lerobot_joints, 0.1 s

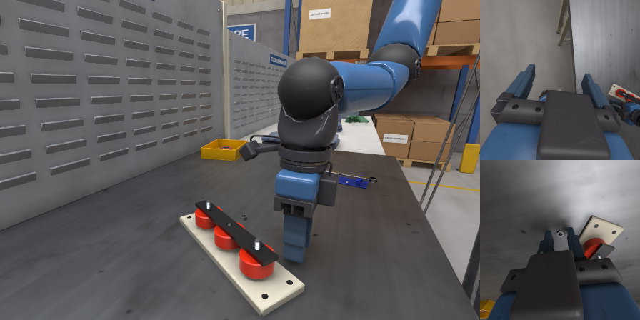R joints -27 27 62 0 -90 -109, 539 21 22, 0 0 -100, 69 72 0, 30. L joints 28 8 137 0 -115 5, 444 408 283, 45 24 -86, 53 -85 4, 94. Torso joints 785. Base. Camera 722 308 248, -29 -91 -28, -95 31 0
{"right_j1.pos": -27.3, "right_j2.pos": 27.5, "right_j3.pos": 62.3, "right_j4.pos": -0.1, "right_j5.pos": -90.0, "right_j6.pos": -108.9, "right_grip.pos": 32, "left_j1.pos": 27.6, "left_j2.pos": 8.2, "left_j3.pos": 137.4, "left_j4.pos": -0.3, "left_j5.pos": -115.2, "left_j6.pos": 4.8, "left_grip.pos": 100, "t1.pos": 785.0, "forward.pos": 0.0, "left.pos": 0.0, "turn_left.pos": 0.0}

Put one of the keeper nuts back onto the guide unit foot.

{"right_j1.pos": -27.3, "right_j2.pos": 27.7, "right_j3.pos": 60.6, "right_j4.pos": -0.1, "right_j5.pos": -88.4, "right_j6.pos": -108.8, "right_grip.pos": 32, "left_j1.pos": 27.6, "left_j2.pos": 8.2, "left_j3.pos": 137.4, "left_j4.pos": -0.3, "left_j5.pos": -115.2, "left_j6.pos": 4.8, "left_grip.pos": 100, "t1.pos": 785.0, "forward.pos": 0.0, "left.pos": -0.1, "turn_left.pos": 0.0}
